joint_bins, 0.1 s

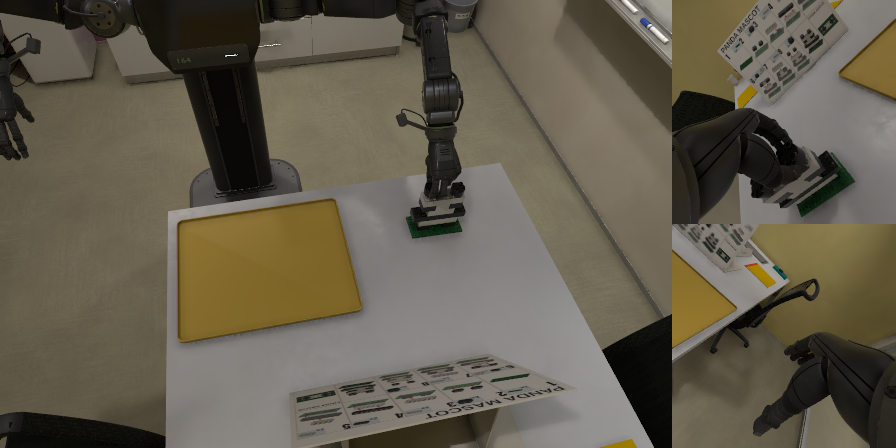R joints 27 107 -7 128 94 -66 38, 409 -352 1057, 0 0 -100, 100 0 0, 81, tips 13 -10 103, 18 89 104, 3 90 105, -11 90 102, -24 88 86. L joints 112 73 -122 87 89 -44 14, 566 452 902, -1 0 -100, -100 3 1, 25, tips 12 -20 104, 20 -57 105, 5 -57 105, -9 -36 47, -18 -35 43. Torso joints 638. Base. Camera 1183 98 1709, -57 12 -81, 20 98 1

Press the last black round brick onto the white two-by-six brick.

128 128 128 128 128 128 128 255 128 128 128 128 128 128 128 128 128 128 128 128 128 128 128 127 128 128 127 131 129 126 31 128 128 128 128 128 128 128 128 128 128 128 128 128 128 128 128 128 128 128
